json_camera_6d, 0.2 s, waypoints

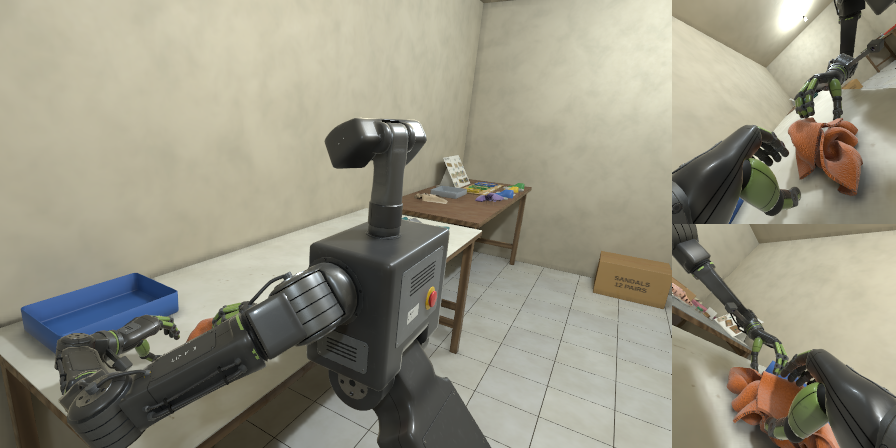R -279 289 1050, -77 63 4, -61 -72 -34, 60, tips 15 9 124, 21 84 125, 4 85 125, -13 84 122, -27 87 109. L -419 302 1014, 25 62 74, -40 76 -50, 45, tips 15 -17 124, 21 -77 125, 4 -77 125, -12 -78 122, -28 -80 109. Base. Camera 1438, 5 -96 -27
{"right": {"position": [-0.279, 0.289, 1.050], "rotation": [0.183, 0.286, -0.941, -0.610, -0.718, -0.336], "gripper": 0.060, "thumb": [0.015, 0.009, 0.124], "index": [0.021, 0.084, 0.125], "middle": [0.004, 0.085, 0.125], "ring": [-0.013, 0.084, 0.122], "little": [-0.027, 0.087, 0.109]}, "left": {"position": [-0.419, 0.302, 1.014], "rotation": [0.881, 0.176, -0.438, -0.403, 0.765, -0.503], "gripper": 0.045, "thumb": [0.015, -0.017, 0.124], "index": [0.021, -0.077, 0.125], "middle": [0.004, -0.077, 0.125], "ring": [-0.012, -0.078, 0.122], "little": [-0.028, -0.080, 0.109]}, "base": [0.000, 0.000, 0.000]}

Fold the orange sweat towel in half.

{"right": {"position": [-0.279, 0.287, 1.050], "rotation": [0.183, 0.285, -0.941, -0.617, -0.712, -0.336], "gripper": 0.060, "thumb": [0.015, 0.009, 0.124], "index": [0.021, 0.085, 0.125], "middle": [0.004, 0.084, 0.125], "ring": [-0.013, 0.085, 0.122], "little": [-0.027, 0.086, 0.109]}, "left": {"position": [-0.419, 0.302, 1.014], "rotation": [0.881, 0.176, -0.438, -0.403, 0.764, -0.503], "gripper": 0.046, "thumb": [0.015, -0.017, 0.124], "index": [0.021, -0.076, 0.125], "middle": [0.004, -0.077, 0.125], "ring": [-0.012, -0.077, 0.122], "little": [-0.027, -0.080, 0.109]}, "base": [0.000, 0.000, 0.000]}
